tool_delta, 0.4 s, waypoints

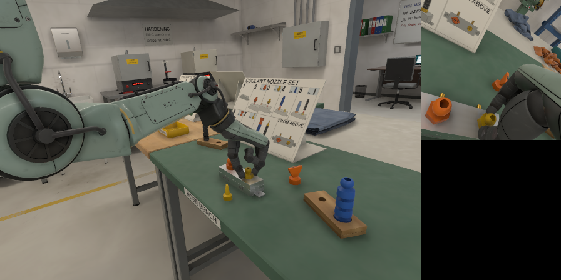R 83 303 585, 0 100 0, 98 0 22, 9, tips 19 37 148, 21 76 150, 8 54 76, -13 51 67. Camera 1200, -3 33 94, 100 8 0

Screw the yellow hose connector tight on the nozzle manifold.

R500501500500499563491t502518494i503482494m500500500r500499500
